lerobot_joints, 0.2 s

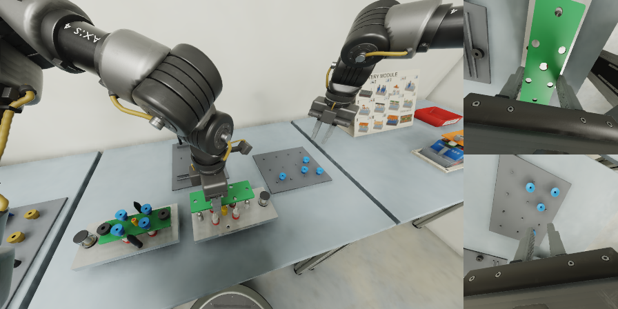R joints 132 27 -127 93 -73 35 8, 549 -280 1044, 0 0 -100, -63 -78 0, 24. L joints 126 8 -98 128 -65 25 -40, 352 51 999, 1 1 -100, -96 -29 -1, 55. Torso joints 651. Base. Head 1 43. Camera 132 1 1352, 73 2 -68, 2 -100 0
{"right_j1.pos": 131.8, "right_j2.pos": 27.4, "right_j3.pos": -127.4, "right_j4.pos": 93.2, "right_j5.pos": -72.8, "right_j6.pos": 35.3, "right_j7.pos": 7.7, "right_grip.pos": 21, "left_j1.pos": 125.8, "left_j2.pos": 7.8, "left_j3.pos": -98.5, "left_j4.pos": 128.3, "left_j5.pos": -64.9, "left_j6.pos": 25.3, "left_j7.pos": -39.7, "left_grip.pos": 50, "t1.pos": 650.8, "forward.pos": 0.0, "left.pos": 0.0, "turn_left.pos": 0.0, "pan.pos": 1.2, "tilt.pos": 43.0}

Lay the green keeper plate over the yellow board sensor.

{"right_j1.pos": 131.8, "right_j2.pos": 27.5, "right_j3.pos": -127.4, "right_j4.pos": 93.3, "right_j5.pos": -72.8, "right_j6.pos": 35.2, "right_j7.pos": 7.8, "right_grip.pos": 21, "left_j1.pos": 124.3, "left_j2.pos": 6.7, "left_j3.pos": -98.6, "left_j4.pos": 129.5, "left_j5.pos": -64.3, "left_j6.pos": 23.4, "left_j7.pos": -37.6, "left_grip.pos": 41, "t1.pos": 650.8, "forward.pos": 0.0, "left.pos": 0.0, "turn_left.pos": 0.0, "pan.pos": 1.0, "tilt.pos": 43.0}
